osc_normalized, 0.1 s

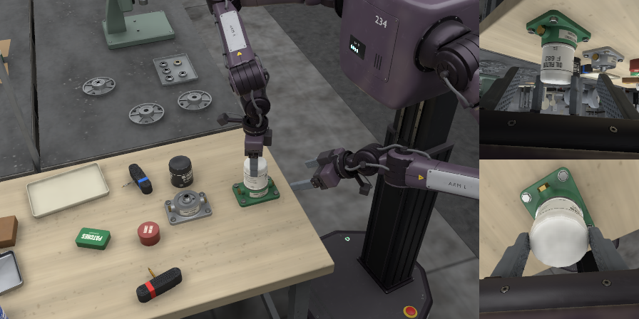R 372 -121 914, 1 0 -100, -53 -85 0, 67. L 290 -2 932, 46 -67 -59, 82 57 0, 88. Base. Camera 859 814 1859, -32 -68 -66, -89 45 -3

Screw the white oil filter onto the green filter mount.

[0.000, 0.000, 0.000, 0.000, 0.000, 0.000, -0.04, 0.000, -0.002, 0.000, 0.000, 0.000, 0.000, -0.59, 0.000, 0.000, 0.000]
